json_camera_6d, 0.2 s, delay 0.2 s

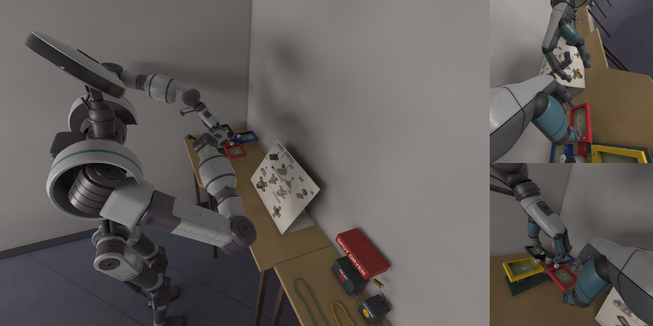R -144 -93 1386, -4 40 91, 59 -73 35, 31, tips 21 23 154, 22 93 155, 9 54 93. L -170 -173 1490, 24 58 78, -73 -42 54, 50, tips 21 -23 153, 34 -93 155, 9 -93 154. Base. Camera 1019, 3 -78 -62
{"right": {"position": [-0.144, -0.093, 1.386], "rotation": [-0.809, -0.551, 0.204, 0.586, -0.731, 0.351], "gripper": 0.031, "thumb": [0.021, 0.023, 0.154], "index": [0.022, 0.093, 0.155], "middle": [0.009, 0.054, 0.093]}, "left": {"position": [-0.170, -0.173, 1.490], "rotation": [-0.639, 0.701, -0.317, -0.729, -0.422, 0.539], "gripper": 0.050, "thumb": [0.021, -0.023, 0.153], "index": [0.034, -0.093, 0.155], "middle": [0.009, -0.093, 0.154]}, "base": [0.000, 0.000, 0.000]}

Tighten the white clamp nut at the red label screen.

{"done": true}
